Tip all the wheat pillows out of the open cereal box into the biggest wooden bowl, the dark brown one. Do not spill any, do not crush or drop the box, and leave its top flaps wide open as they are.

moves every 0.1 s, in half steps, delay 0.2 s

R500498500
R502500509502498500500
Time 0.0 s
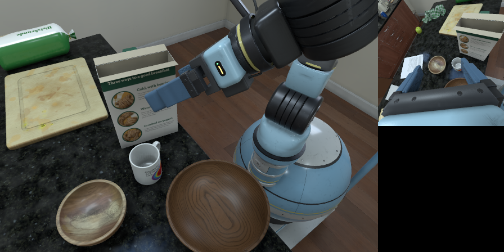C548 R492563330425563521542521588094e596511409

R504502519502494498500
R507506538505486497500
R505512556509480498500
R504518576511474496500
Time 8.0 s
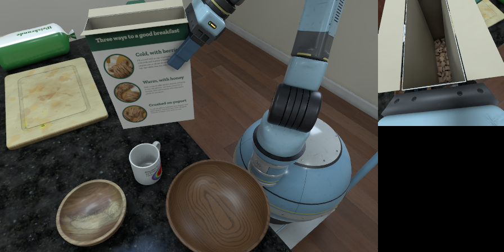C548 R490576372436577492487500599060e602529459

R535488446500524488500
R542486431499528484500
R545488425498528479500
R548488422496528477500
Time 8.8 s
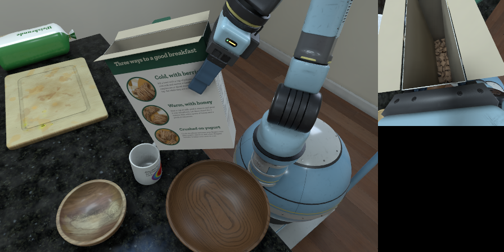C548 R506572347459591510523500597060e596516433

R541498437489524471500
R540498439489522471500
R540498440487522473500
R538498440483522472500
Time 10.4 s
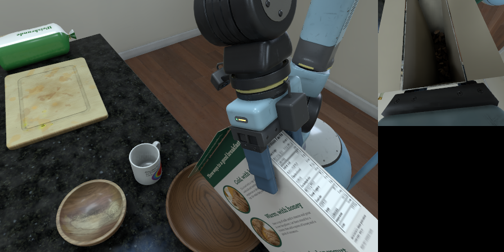C548 R534580299535585461573501568060e584510406

R477538516477514481500
R468536528479512484500
R467534532479512484500
R467534534480512486500
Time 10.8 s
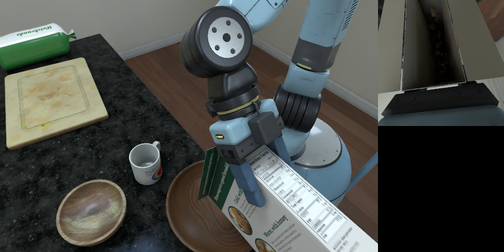C548 R532589299542572444580501560060e583510405

R469532535480510486500
R473528534480510486500
R476524530480510486500
R478520530480510488500
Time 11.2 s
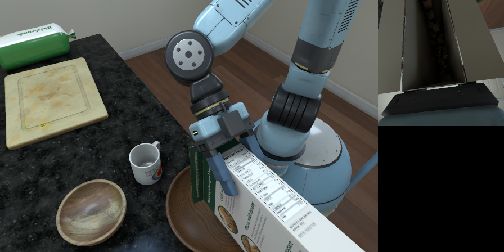C548 R525596306543558431584501554060e581510402

R480518529480510488500
R484514530482508488500
R487512526482508488500
R485510526481508490500
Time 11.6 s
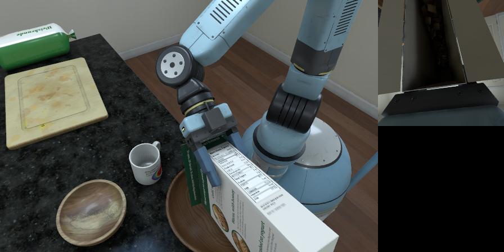C548 R520601312542544421588500547060e577509398

R487508524481508490500
R490504522483506493500
R494502519485506493500
R495500517485506493500
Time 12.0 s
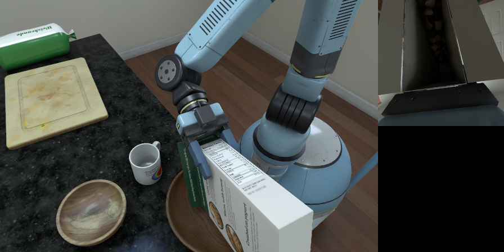C548 R517604317540531414591500542060e573510392

R495498515487504493500
R494496511487502493500
R496496509489502496500
R497496507489502496500
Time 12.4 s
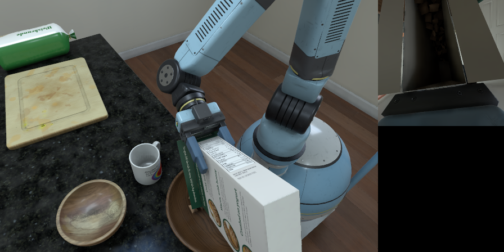C548 R516604320538521410592500539060e569510387

R500494510489500496500
R499496506491500494500
R499494504491500496500
R499494504491500496500
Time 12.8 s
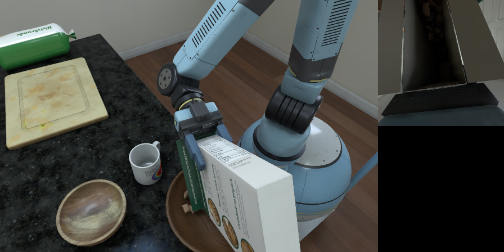C548 R515604322538514408592500538060e565511383

R499494504491500496500e486504477
R502492502491500496500e488504479
R502490502491500496500e489504482
R499492504491500496500
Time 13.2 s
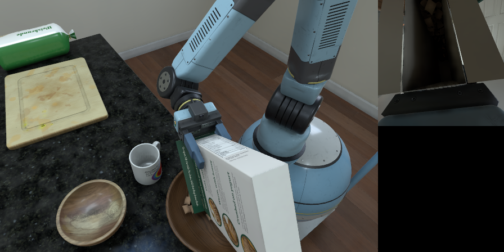C548 R515603323538508408593500538060e562512380

R500492502491500496500
R500490502491500496500
R500488502491500496500
R499488504491500496500
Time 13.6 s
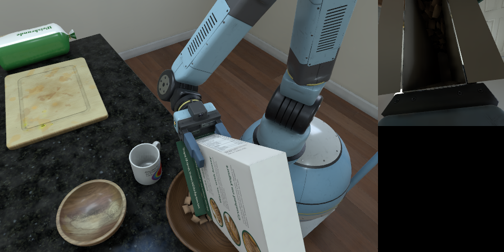C548 R515602323538501407593500538060e560513377

R499490504491500496500
R501488504491500496500
R501484504489500496500
R499482504489500496500
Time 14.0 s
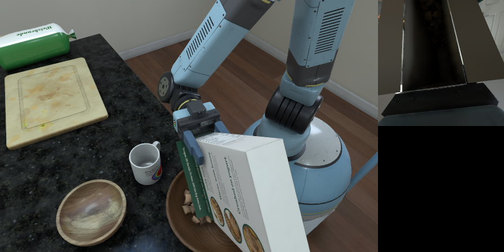C548 R514600324538495408593500538060e558513375

R499482506489500496500
R498480508489500496500
R498478510487500493500
R496476509487500493500e490500508
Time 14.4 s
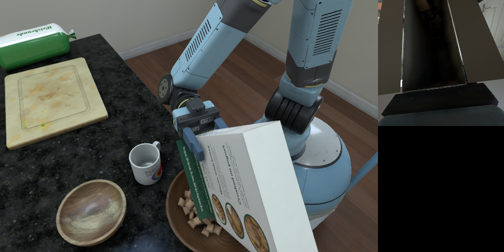C548 R514597325537487408593500538060e556514373

R496478511489500496500e491500515
R498482512492500498500e495498517
R499488506494500497500e495500513
Re496500509
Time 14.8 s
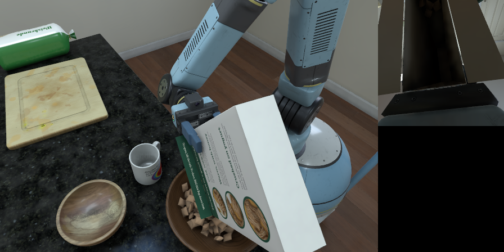C548 R513593327537478410593500538060e554514375

hold
hold
hold
hold
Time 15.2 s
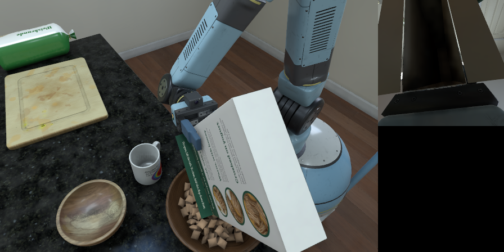C548 R513592327536476410593500537060e554514377

hold
hold
hold
R506490489506496503500
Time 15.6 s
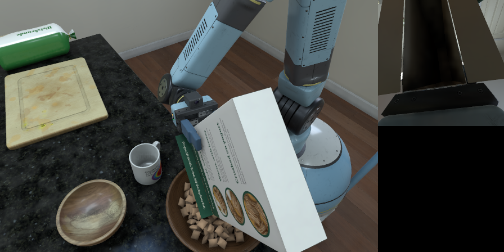C548 R513592327536476410593500537060e554514377

R515482476511494506500
R524470460520490512500
R530464449530486516500
R533458447537482521500
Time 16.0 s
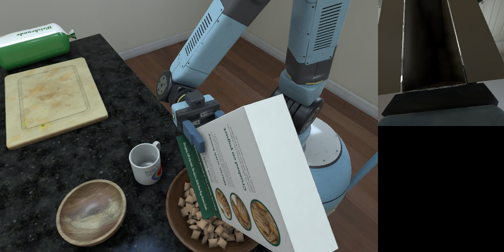C548 R515591324540482410591500540060e557513379

R527460454540482524500
R517466477542482526500
R506474499542482526500
R494482521541484528500
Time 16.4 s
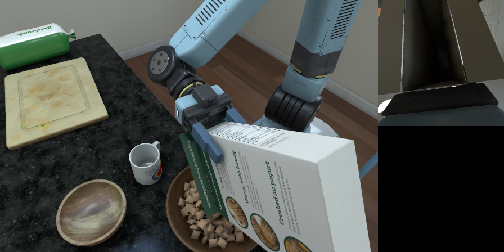C548 R521583313552513416585501553060e573510392

R488488532541484530500
R484488542539482532500
R481490543538482534500
R481488545536482533500
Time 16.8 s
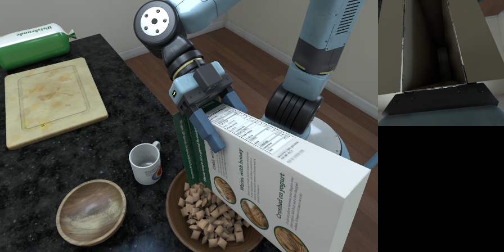C548 R519580318555548432578501563060e581509400

R481486545536482535500
R479484545534480537500
R478482549534478537500
R476482548532478537500
